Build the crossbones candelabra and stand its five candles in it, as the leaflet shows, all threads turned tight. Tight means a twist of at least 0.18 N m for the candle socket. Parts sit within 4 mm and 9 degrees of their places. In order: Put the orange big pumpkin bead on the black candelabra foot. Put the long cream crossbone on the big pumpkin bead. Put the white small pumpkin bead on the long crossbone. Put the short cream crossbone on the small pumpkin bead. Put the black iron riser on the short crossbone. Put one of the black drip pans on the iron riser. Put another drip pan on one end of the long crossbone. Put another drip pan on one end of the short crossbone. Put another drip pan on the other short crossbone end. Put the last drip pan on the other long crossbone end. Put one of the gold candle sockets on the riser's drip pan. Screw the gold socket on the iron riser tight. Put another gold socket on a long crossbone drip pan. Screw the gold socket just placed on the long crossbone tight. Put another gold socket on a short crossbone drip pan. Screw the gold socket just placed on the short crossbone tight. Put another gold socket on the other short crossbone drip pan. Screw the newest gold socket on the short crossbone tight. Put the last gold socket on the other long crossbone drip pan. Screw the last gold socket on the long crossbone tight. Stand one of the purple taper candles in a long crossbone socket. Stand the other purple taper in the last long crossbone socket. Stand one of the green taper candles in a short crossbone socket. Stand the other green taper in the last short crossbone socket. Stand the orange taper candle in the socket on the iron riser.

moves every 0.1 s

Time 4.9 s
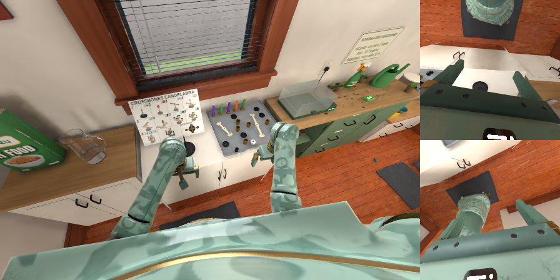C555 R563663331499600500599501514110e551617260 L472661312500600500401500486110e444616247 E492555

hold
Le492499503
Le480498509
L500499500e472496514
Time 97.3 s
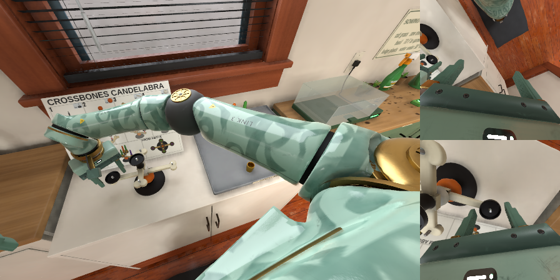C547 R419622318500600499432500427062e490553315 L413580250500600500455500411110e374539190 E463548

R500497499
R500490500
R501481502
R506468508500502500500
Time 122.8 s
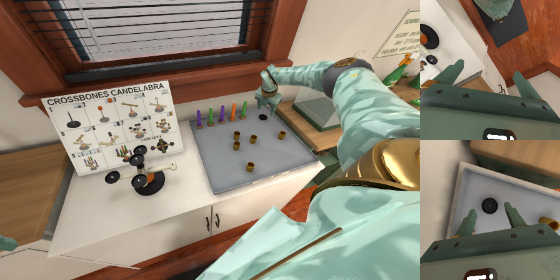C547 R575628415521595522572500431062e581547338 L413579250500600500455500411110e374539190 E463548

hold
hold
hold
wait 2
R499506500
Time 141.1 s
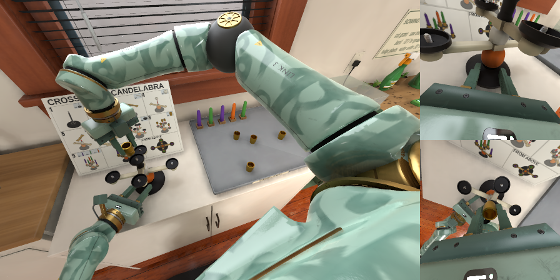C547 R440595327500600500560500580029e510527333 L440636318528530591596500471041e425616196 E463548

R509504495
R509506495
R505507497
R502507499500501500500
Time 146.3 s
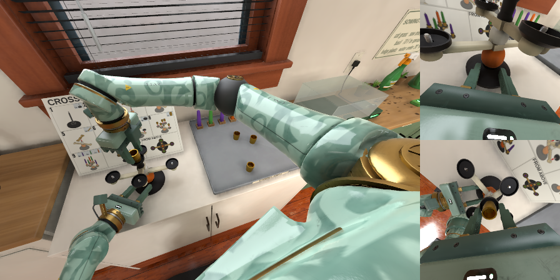C547 R443601325500600500520500598039e514555335 L440637318528530591596500471041e425616196 E463548

R499500501
R499500501500496500500
R499500501500479500500
R500500500500460500500
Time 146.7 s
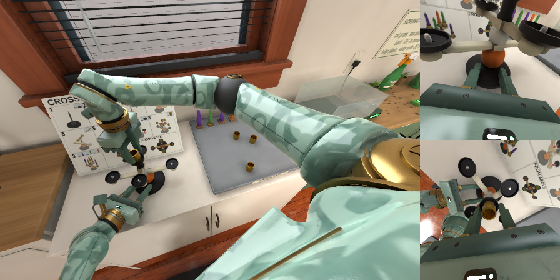C547 R443601325500600500506500600039e514554335 L440637318528530591596500471041e425616196 E463548

R500500500500450500500
R499500500500449500500
R499501501500449500500
R500500501501449500500
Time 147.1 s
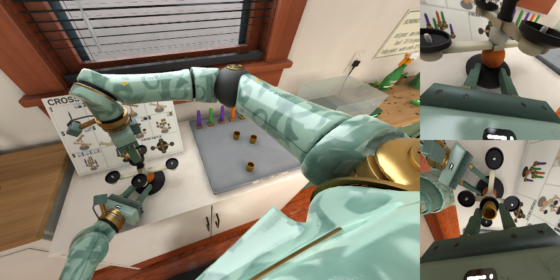C547 R443601325500600500435501576039e514549336 L440637318528530591596500471041e425616196 E463548

R500500501501449500500
R500500500500449500500
R500500500500449501500
R500500501500449501500
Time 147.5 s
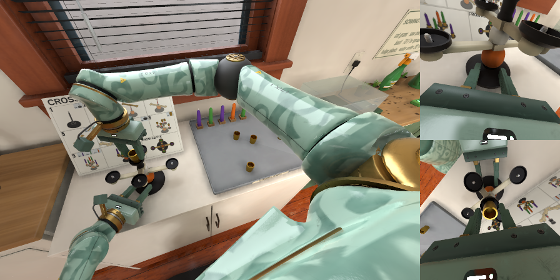C547 R443601325500600500400500508039e514544337 L440637318528530591596500471041e425616196 E463548

R499500501500449500500
R499501500501450500500
R500500500501450500500
R500500501500449500500e500495500
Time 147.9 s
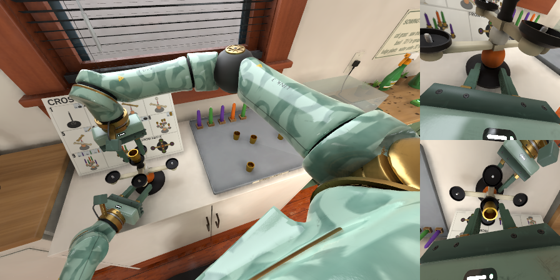C547 R443601325501600500423501437039e514540336 L440637318528530591596500471041e425616196 E463548

R499500501500449501500
R500501501500449501500
R500500501500449500500
R500500500500449500500
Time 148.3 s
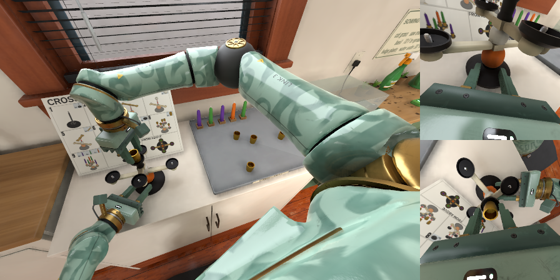C547 R443601325500600500490500401039e514537336 L440636318528530591596500471041e425616196 E463548

R500500500501449500500
R500500501501449500500
R499501501500449500500
R499500501500449500500
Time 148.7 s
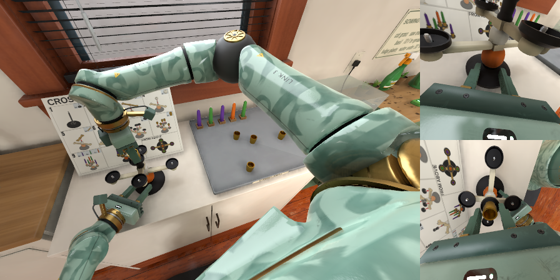C547 R443601325500600500555500416039e513534335 L440636318528530591596500471041e425616196 E463548

R500500501500449501500
R500501500500449500500
R500500501500450500500
R500500501500450500500
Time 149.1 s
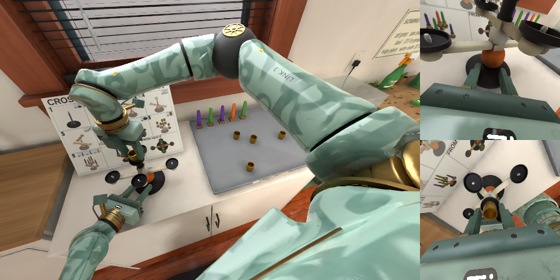C547 R443601325500600500599500488039e513531335 L440636318528530591596500471041e425616196 E463548

R500501501500449500500
R499500500500452500500
R500500501500470500500
R500500501
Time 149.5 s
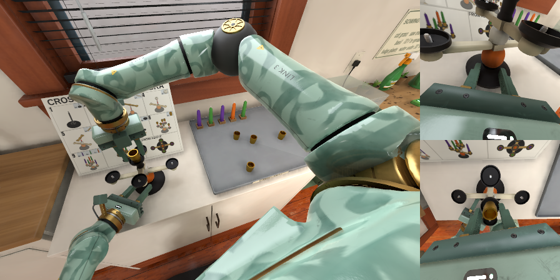C547 R443601325501600500587500550039e512530334 L440636318528530591596500471041e425616196 E463548

hold
hold
R500500500500500500462
R500501500
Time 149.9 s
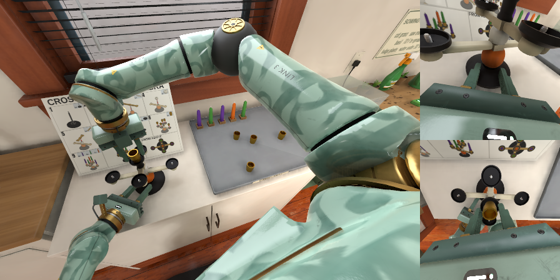C547 R443601325501600500586500551029e512530334 L440636318528530591596500471041e425616196 E463548

R500501501
hold
R500501501500504500500
R500501501500523500500
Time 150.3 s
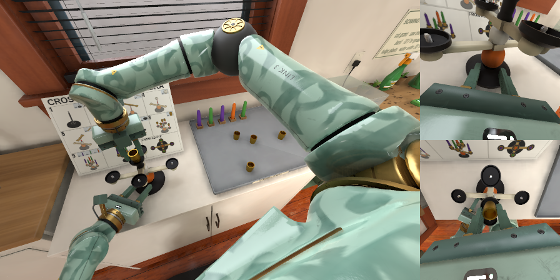C547 R443601325501600500590500545029e512530334 L440636318528530591596500471041e425616196 E463548

R500501501500544500500
R500501501499553500500e503509503
R500501501499554500500
R500501501499554500500
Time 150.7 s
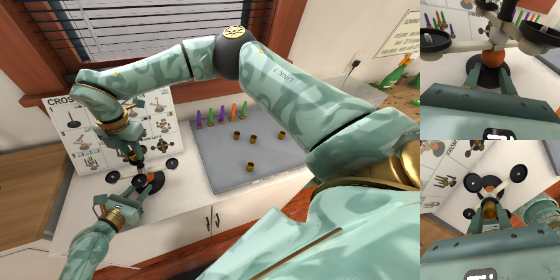C547 R443601325500600500595500468029e513532335 L440637318528530591596500471041e425616196 E463548

R500501501499555500500
R500501501499555500500
R500501501499555499500
R500501501499554499500
